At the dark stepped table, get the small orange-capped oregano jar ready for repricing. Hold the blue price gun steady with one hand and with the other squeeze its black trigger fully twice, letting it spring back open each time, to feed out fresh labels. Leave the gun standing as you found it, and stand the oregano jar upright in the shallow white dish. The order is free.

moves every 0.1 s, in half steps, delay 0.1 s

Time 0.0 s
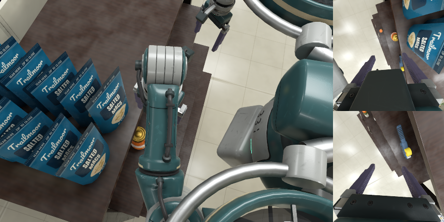C567 R540667384492600501439495579080e600607385 L500634303497600508412494547080e506597247

hold
R500502500 L500502500
R500510500e500510500 L500510500e500510500
R500520500e500520500 L500520500e500520500
R500530500e500530500 L500530500e500530500
R500538500e500536500 L500538500e500538500
R500548500e500542500 L500548500e500546500
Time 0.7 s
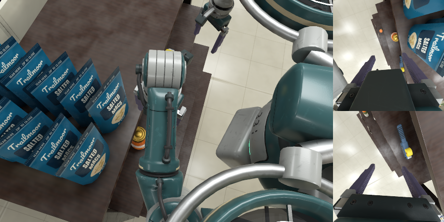C567 R540670385492600501439495579080e600610385 L500638303497600508412494547080e506600247

R500556500e500548500 L500556500e499552498
R500554500e500550500 L500554500e499552498
R500548500e500548500 L500548500e500548500
R500546500e500546500 L500546500e500546500
R500544500e500546500 L500544500e500546500
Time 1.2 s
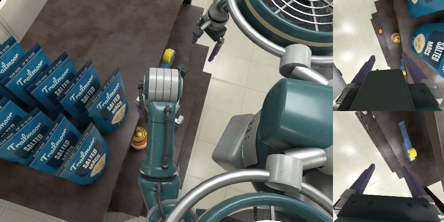C567 R540683384493600501439495579080e600622385 L500650303497600508412494547080e506612247

R500544500e500546500 L500544500e500544500
R500546500e500546500 L500546500e500546500
R500548500e500546500 L500548500e500546500
R500544500e500544500 L500544500e500544500
R500540500e500544500 L500542500e500542500
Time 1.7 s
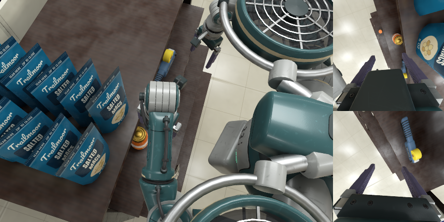C567 R540694384493600501439495579080e600633385 L500661303497600508412494547080e506623247

R500544500e500546500 L500544500e500546500
R500546500e500546500 L500546500e500546500
R500544500e500544500 L500544500e500544500
R500544500e500544500 L500544500e500544500
R500544500e500544500 L500544500e500544500
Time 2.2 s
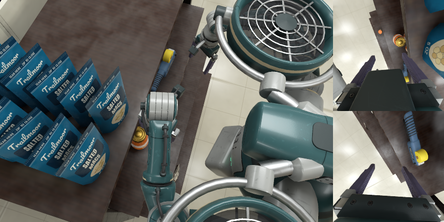C567 R540705384492600501439495579080e600644385 L500672303497600508412494547080e506634247

R500546500e500544500 L500546500e500546500
R500542500e500542500 L500542500e500544500
R500542500e500542500 L500542500e500542500
R500542500e500542500 L500542500e500542500
R500544500e500542500 L500542500e500542500
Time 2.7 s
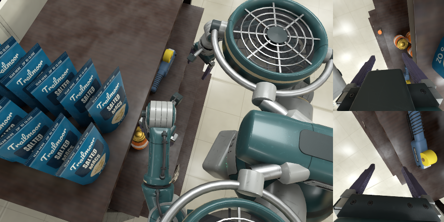C567 R540715384492600501439495579080e600654385 L500683303497600508412494547080e506645247

R500540500e500542500 L500540500e500540500
R500542500e500542500 L500542500e500542500
R500542500e500542500 L500542500e500542500
R500540500e500540500 L500540500e500542500
R500536500e500540500 L500536500e500538500
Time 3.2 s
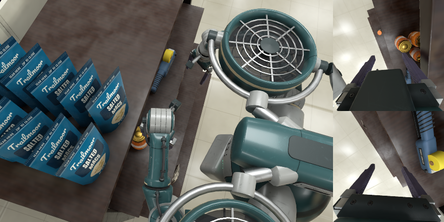C567 R540726384492600501439495579080e600665385 L500693303497600508412494547080e506655247

R500530500e500538500 L500530500e501534502
R500522500e500532500 L500522500e501526502
R500510500
hold
hold
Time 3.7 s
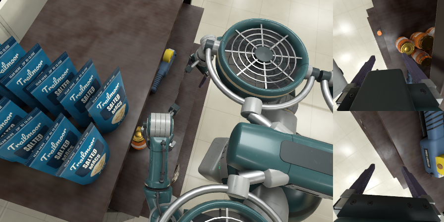C567 R540732384492600501439495579080e600672385 L500699303498600508412494547080e506662247

L500502500
hold
R500502500
L500502500 E495495
E475474
E444442
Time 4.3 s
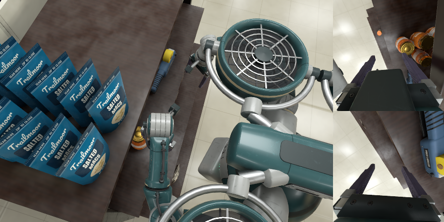C567 R540732384492600501439495579080e600672385 L500699303497600508412494547080e506662247

E413410
E395391
E397392
E419415
E451449
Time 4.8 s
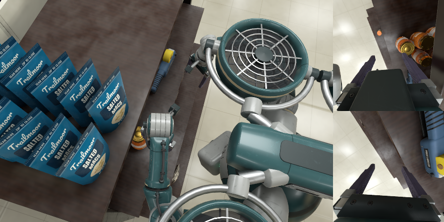C567 R540732384492600501439495579080e600672385 L500699303497600508412494547080e506662247

hold
hold
hold
hold
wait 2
R496498503498504504494 L502510505506504505492e496502485
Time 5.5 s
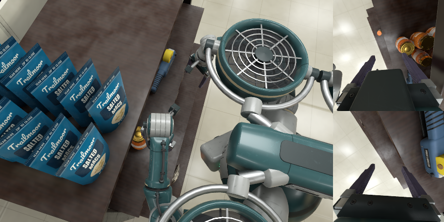C567 R540732384492600501439495579080e600672385 L500699303497600508412494547080e506662247

R491496505498510508500 L504524511513508511500e492508474
R486492506498516513500 L505536518522512515500e490520462
R483490507498520514500 L506542525526516519500
R480490508496522518500 L507542532532518522500
R480488510496524518500 L508536535532518522500e497554465
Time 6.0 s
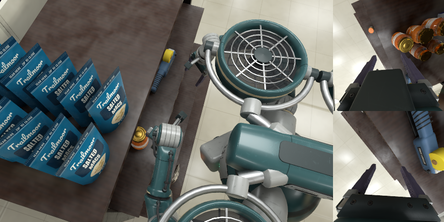C567 R537731386484599500448491585074e602670385 L501706307487596523418477552072e505665241

R479486512495524520500 L506530538532518522500
R478486514495526520500 L504524542532520522500
R480486515497526521500 L503516546533520523500
R477484516497526521500 L503510546533518523500
R479484516495524520500 L502504547532518522500
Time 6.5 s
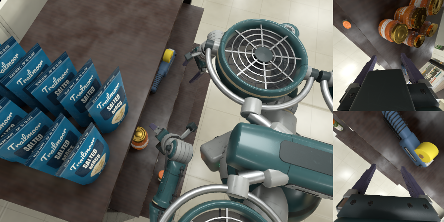C567 R532727389469595502469488594074e605661384 L502712317476583551434448554072e505677234

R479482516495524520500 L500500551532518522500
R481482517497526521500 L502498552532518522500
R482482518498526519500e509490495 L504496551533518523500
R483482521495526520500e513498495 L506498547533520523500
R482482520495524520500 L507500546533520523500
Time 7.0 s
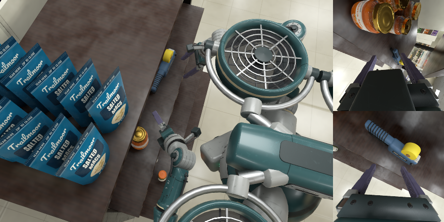C567 R527723393455589507492488599074e608656383 L503712329472560575454423545072e507686232

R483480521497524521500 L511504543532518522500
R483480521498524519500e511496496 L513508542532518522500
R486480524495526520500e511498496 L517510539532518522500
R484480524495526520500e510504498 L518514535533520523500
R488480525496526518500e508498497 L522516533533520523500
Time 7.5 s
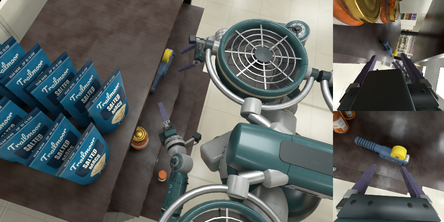C567 R523719398443581515515493599074e611655382 L505714339476533591476407528072e513698230

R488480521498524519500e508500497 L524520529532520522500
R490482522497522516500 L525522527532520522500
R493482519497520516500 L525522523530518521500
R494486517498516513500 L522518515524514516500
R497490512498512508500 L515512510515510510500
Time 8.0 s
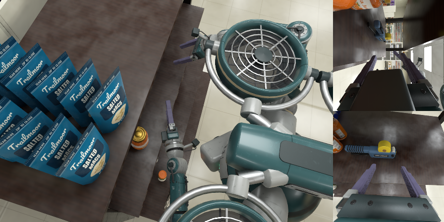C567 R521714404435572524534499594074e612655381 L511719346488505599496400505072e523711231

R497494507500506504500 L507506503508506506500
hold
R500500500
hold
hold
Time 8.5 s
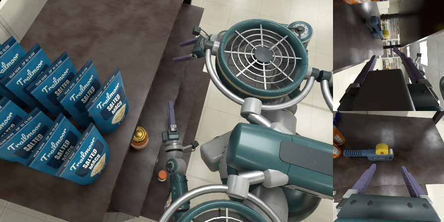C567 R520713405434571527538500593074e613655381 L512720347492500600500400500072e527714233

R485506499501496507500
R467512500504492515500
R445518500508490524500
R432520498512486530500
R426526498510486529500
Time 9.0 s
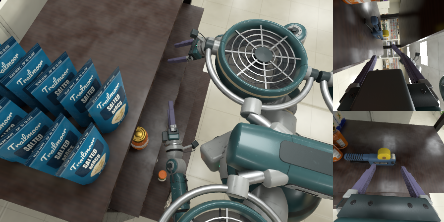C567 R513715405426562526533500594074e611659382 L512720347492500600500400500072e527714233

R428530501507490523500
R431532509505494513500
R438532514
R451526514
R465522512
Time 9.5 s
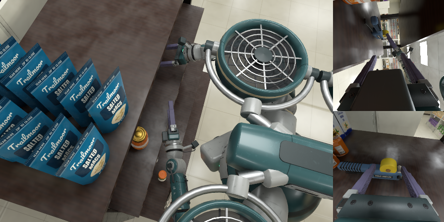C567 R497723406416550523526500597074e600673385 L512720347491500600500400500072e527714233

R481512507
hold
hold
R501498503500502500468
hold
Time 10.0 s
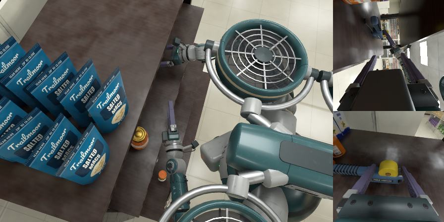C567 R493725407416550523526500596074e595677385 L512720347492500600500400500072e527714233

R500500500500500500500
hold
hold
hold
hold
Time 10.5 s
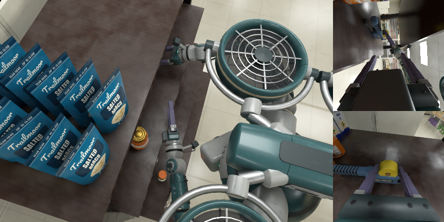C567 R493725407416550523527500596055e595677385 L512720347492500600500400500072e527714233

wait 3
R506484496 L495500497500494500500
R516470490500498500500 L488502492500488500500
R530456470499490502500 L484502488500482500500
R542458454500484500500 L478502485500480500500
R547462445500480500500 L480502486500482500500
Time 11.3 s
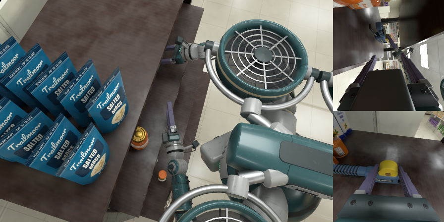C567 R496720405416550521525500597055e599673385 L511720345485500599500400500072e530716232

R543468443500480500500 L486502489500486500500
R533476454499484502500 L492500494500492500500
R523484467499488502500
R512490484
hold
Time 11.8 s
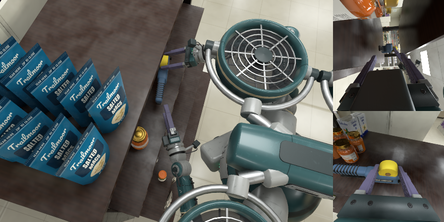C567 R505714393414550510511500599055e609663383 L508721343475500597500400500072e535719231

R500498500
hold
hold
L494500522
L488502543
L481502562
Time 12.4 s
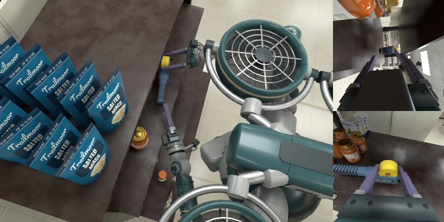C567 R506713392414550509510500600055e609663383 L507721345475500597500400500072e535719232

L480502566
L483502558
L487500545500500500500
L492500525
hold
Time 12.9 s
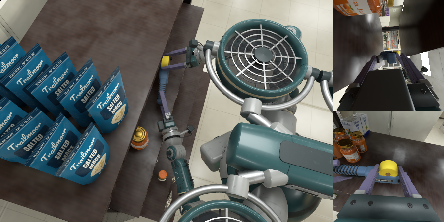C567 R506713393414550509510500600055e609663383 L503721359476500597500400500072e534716247

hold
L500502500500500500460
L500502500500500500460
L500500500500500500460
hold
L500500500500500500460
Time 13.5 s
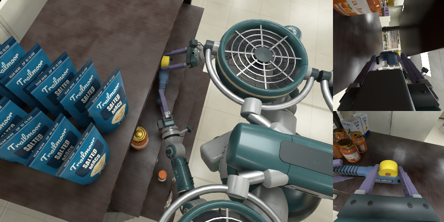C567 R506713393414550509510500600055e609663383 L503721359476500597500400500069e534715248

L500500500500500500467
hold
hold
hold
hold
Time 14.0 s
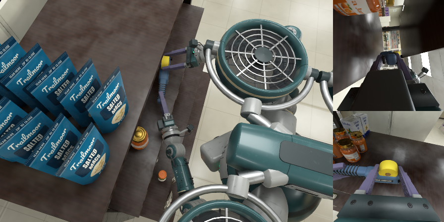C567 R506713393414550509510499600055e609663383 L503721359476500597500400500040e534715248

R500498500497500501500 L500500500500500500523
hold
hold
hold
hold
L499498502
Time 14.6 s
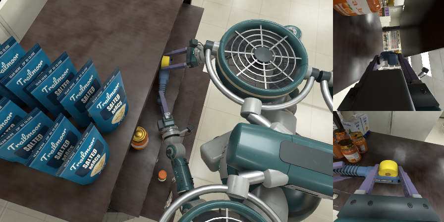C567 R506713392414550508510501600055e609662383 L503721359476500597500400500061e534715248

hold
hold
hold
L500500500500500500464
hold
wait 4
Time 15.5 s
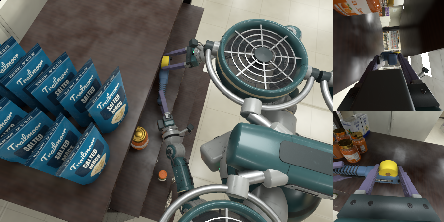C567 R506713392414550508510501600055e609662383 L503721359475500597500400500052e534715248

hold
hold
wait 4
L500500500503500499523
hold
hold
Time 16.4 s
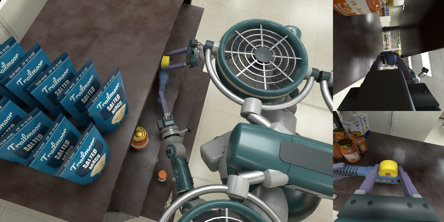C567 R506713393414550509510499600055e609662383 L503721359476500597500400500040e534715248

hold
L500498500500500500500
hold
L502500487
L508502466
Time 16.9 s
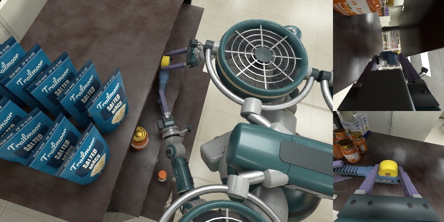C567 R506713393414550508510500600055e609662383 L503721359476500597500400500063e534715247

L514500434
L519498405
R495504511500504500500 L517494386
R484512528500510500500 L510492378
R473522551500516500500 L501488378
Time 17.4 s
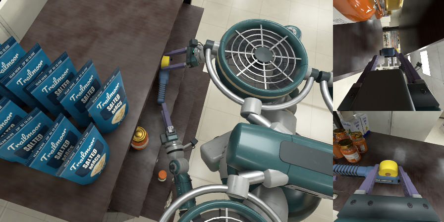C567 R506714393414550509510500599055e609663383 L506721342476500597500400500063e534719230

R462528570499522502500 L497484377
R463536569500522500500 L496484389
R470538548500516500500 L496486407
R482536524500508500500 L496490438
R493528510 L499494471
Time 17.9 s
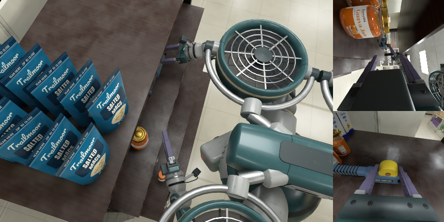C567 R498721406416550521525500597055e600672385 L506718315476501597500400500063e537713203

R496518503
hold
hold
hold
R500500500
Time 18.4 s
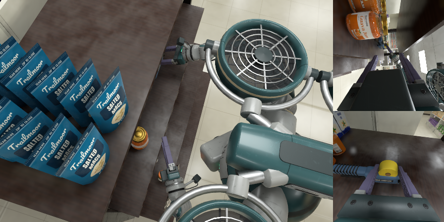C567 R497725408416550523526500597055e598675385 L506717311476500597500400500063e538712200

hold
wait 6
R500498500500500500519
R500500500
hold
hold
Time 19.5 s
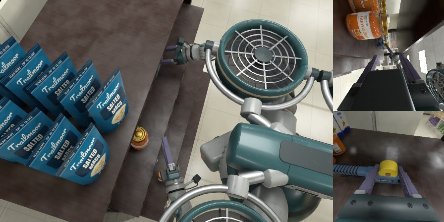C567 R497725408416550523526500597058e598675385 L506717311476500597500400500063e538712200

hold
hold
hold
R512494497 L499498488
R531486491500502500494 L499496471
R554476479500498500500 L497494445
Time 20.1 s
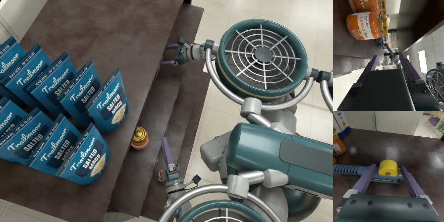C567 R499724407416550523526500596074e600673385 L506717309476500597500400500063e539711198

R570472469498494499500 L497490428
R579482456497486496500 L498488412
R578506440495476493500 L498488403
R572526424491466491500 L497488396
R565538416490462493500 L494488397
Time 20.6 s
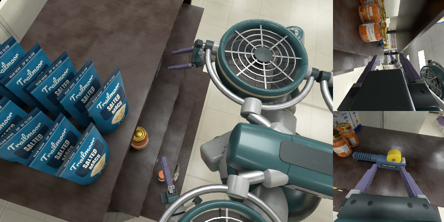C567 R515721398416553513516501599068e612662382 L506715290476500597500400500063e544702186

R556538407488460497500e523486489 L495486400
R547534394487460505500e512494494 L495486404e524424458
R535528386484464510500e500502500 L496488420e514432471
R521522382483468516500 L496492443
R512518379483470521500 L498494463
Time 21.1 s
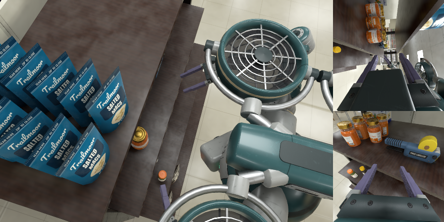C567 R527729373416551481485512598068e617660380 L505712268476500597500400500063e550683174

R508518377483470521500
R508516377483472521500
R509516380483474521500
R507516379487478523500
R502516381490482520500
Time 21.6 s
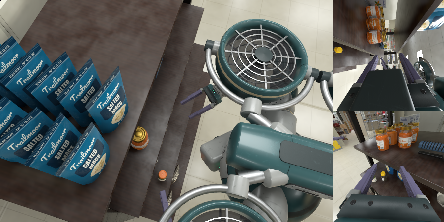C567 R529733344416531456460520589068e611668382 L505711265476500597500400500063e549679173

R496516383496486518500
R489516384498492517500
R480518388504498515500
R471518390508504515500e428592470
R463518396514510513500e430596455
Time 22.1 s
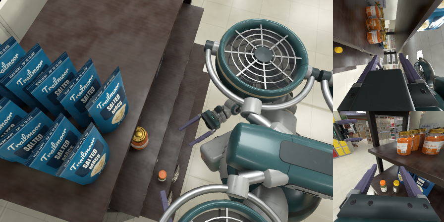C567 R527737316416517449451516586068e595685382 L505711265476500597500400500063e549679173

R461518406517516510500e436594443
R463516420518516509500
R470512439515514505500
R480506464510510503500
R492502485
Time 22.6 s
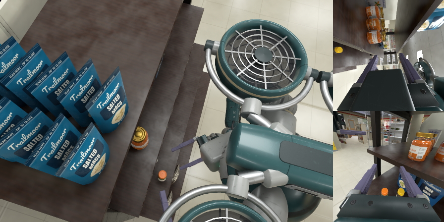C567 R518741295409515462462501592068e581707368 L505711265476500597500400500063e549679173

hold
hold
R500500500
R498504499 L500504500
R500514500e497512501 L500514500e500514500
R500524500e497526501 L500526500e500526500
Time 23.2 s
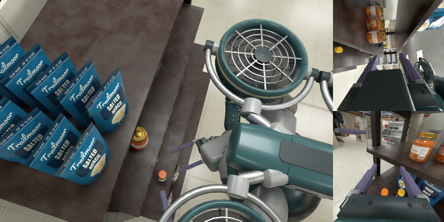C567 R518741295409516463462500593068e580708367 L505712265476500597500400500063e549679173

R500536500e499538502 L500536500e500536500
R500546500e500544500 L500546500e500546500
R500556500e502550496 L500556500e502556501
R500558500e500550496 L500558500e501558503
R500552500e501548498 L499552502e502552501
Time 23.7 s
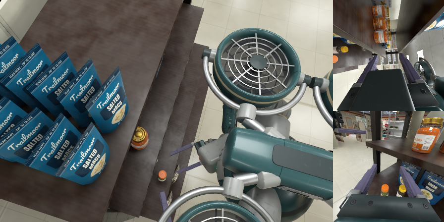C567 R518752295409516463462500593068e580717367 L505722265476500597500400500063e549688173

R500546500e500546500 L499548502e500548500
R500546500e500546500 L500546500e500546500
R500544500e499546502 L500544500e500544500
R500544500e499546502 L498544499e500544500
R500548500e500548500 L500548500e500546500
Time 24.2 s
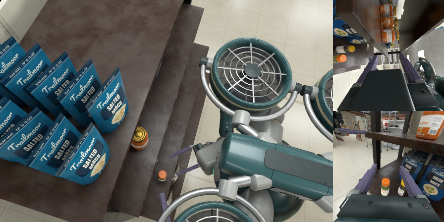C567 R518764295409516462462500593068e580728367 L505734265476500597500400500063e550700173

R500550500e500548500 L500550500e500548500
R500546500e500546500 L500546500e500546500
R500544500e500544500 L498546499e500546500
R500544500e500544500 L500544500e500544500
R500544500e500544500 L500544500e500544500
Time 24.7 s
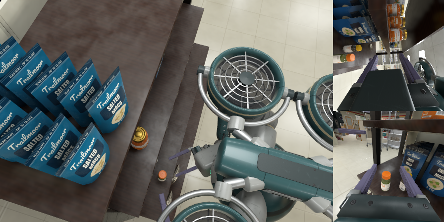C567 R518775295409516463462500593068e580740367 L505746265476500597500400500063e550712173

R500544500e500544500 L500544500e500544500
R500544500e500544500 L500544500e500542500
R500544500e500544500 L500544500e500544500
R500544500e500544500 L500544500e500544500
R500544500e500544500 L500544500e500544500
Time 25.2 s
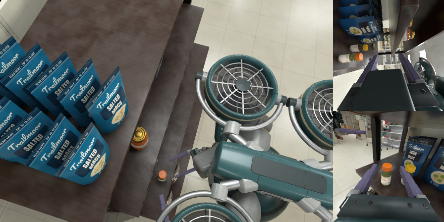C567 R518786295409516463462500593068e580750367 L505756265476500597500400500063e550722173

R500542500e501542503 L500542500e498542499
R500540500e501544503 L500540500e498540499
R500532500e500542504 L500532500e496532498
R500520500e500528504 L500522500
R500510500
